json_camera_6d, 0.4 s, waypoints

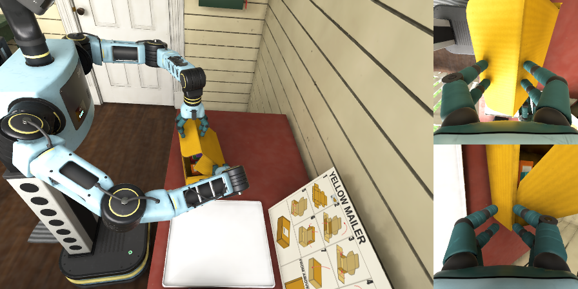R 11 128 909, -19 13 97, -11 -99 11, 23, tips 18 -20 131, 19 19 131, -19 20 131, -19 -20 131. L -94 -52 928, -8 71 70, 98 -9 20, 56, tips 18 36 131, 19 -36 131, -19 -36 131, -19 36 131. Base. Camera 1594, 8 -72 -69
{"right": {"position": [0.011, 0.128, 0.909], "rotation": [-0.974, 0.090, -0.206, -0.114, -0.988, 0.109], "gripper": 0.023, "thumb": [0.018, -0.020, 0.131], "index": [0.019, 0.019, 0.131], "middle": [-0.019, 0.020, 0.131], "ring": [-0.019, -0.020, 0.131]}, "left": {"position": [-0.094, -0.052, 0.928], "rotation": [-0.199, -0.696, 0.690, 0.977, -0.086, 0.195], "gripper": 0.056, "thumb": [0.018, 0.036, 0.131], "index": [0.019, -0.036, 0.131], "middle": [-0.019, -0.036, 0.131], "ring": [-0.019, 0.036, 0.131]}, "base": [0.000, 0.000, 0.000]}

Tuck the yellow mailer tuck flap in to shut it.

{"right": {"position": [0.007, 0.137, 0.926], "rotation": [-0.975, 0.088, -0.202, -0.113, -0.987, 0.115], "gripper": 0.023, "thumb": [0.018, -0.020, 0.131], "index": [0.019, 0.020, 0.131], "middle": [-0.019, 0.020, 0.131], "ring": [-0.019, -0.020, 0.131]}, "left": {"position": [-0.092, -0.047, 0.934], "rotation": [-0.199, -0.693, 0.693, 0.980, -0.125, 0.156], "gripper": 0.058, "thumb": [0.018, 0.036, 0.131], "index": [0.019, -0.037, 0.131], "middle": [-0.019, -0.037, 0.131], "ring": [-0.019, 0.038, 0.131]}, "base": [0.000, 0.000, 0.001]}
